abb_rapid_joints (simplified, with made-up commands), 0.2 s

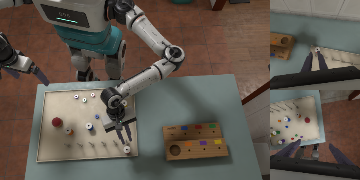R joints 110 22 -84 90 -70 103 -108, 435 -68 243, 0 0 -100, 0 -100 0, 128. L joints 86 58 -80 100 63 -91 -103, 561 380 120, 36 28 -89, 61 -80 0, 22. Torso joints 391. Base. Camera 691 455 1030, -37 -10 -92, -25 97 0
T_ROB_R: MoveAbsJ [110.5,21.9,-84.5,90.5,-70.4,102.6,-108.3], v10, fine, tool0;
T_ROB_R: g_MoveTo 128.0;
T_ROB_L: MoveAbsJ [85.8,57.7,-79.9,99.6,62.5,-91.2,-103.0], v10, fine, tool0;
T_ROB_L: g_MoveTo 21.8;
Set_torso [390.6];
Set_base [0.0,0.0,0.0];

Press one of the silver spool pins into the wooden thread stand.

T_ROB_L: MoveAbsJ [83.1,57.7,-80.9,99.8,60.5,-88.6,-101.6], v150, fine, tool0;
